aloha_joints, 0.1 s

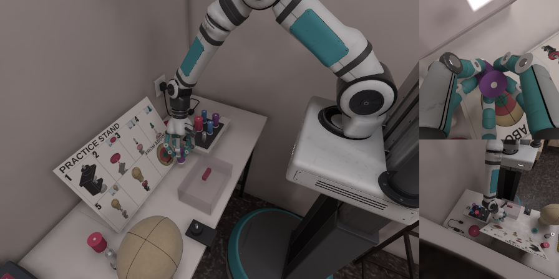R joints -4 49 102 32 40 -29, 552 122 116, -13 33 -93, 99 13 -9, 30, tips 0 -22 146, 22 -7 146, 13 19 146, -14 19 147, -23 -7 146. Torso joints 836. Base. Camera 204 607 772, 30 -65 -70, -90 -44 3
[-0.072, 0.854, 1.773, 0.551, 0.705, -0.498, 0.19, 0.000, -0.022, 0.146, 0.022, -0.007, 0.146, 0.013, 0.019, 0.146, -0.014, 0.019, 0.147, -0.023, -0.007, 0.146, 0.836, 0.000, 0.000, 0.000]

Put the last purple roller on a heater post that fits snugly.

[-0.059, 0.815, 1.820, 0.548, 0.645, -0.357, 0.09, 0.000, -0.011, 0.141, 0.008, -0.002, 0.140, 0.005, 0.008, 0.139, -0.004, 0.006, 0.139, -0.008, -0.003, 0.139, 0.836, 0.000, 0.000, 0.000]
